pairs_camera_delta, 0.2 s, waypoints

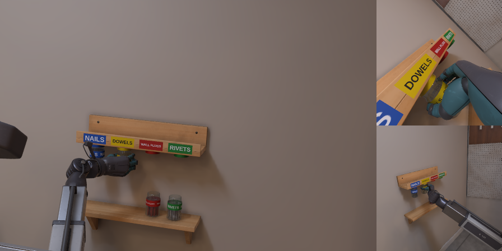R -239 117 1866, 13 -16 98, 99 8 -12, 50, tips 15 13 123, 22 77 123, 4 77 123, -12 78 120, -27 75 108. Base. Camera 1588, 7 -98 -17

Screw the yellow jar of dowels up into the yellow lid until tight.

position x=+2 y=+1 z=+2 rotation rx=+1.2 ry=-15.9 rz=-2.9 grip=-15 thumb thumb_x=+1 thumb_y=+20 thumb_z=-5 index index_x=-1 index_y=-13 index_z=-1 middle middle_x=-1 middle_y=-8 middle_z=-1 ring ring_x=+0 ring_y=-3 ring_z=+0 little little_x=+0 little_y=-2 little_z=+0 | base forward=+0 left=+0 turn_left=+0.0
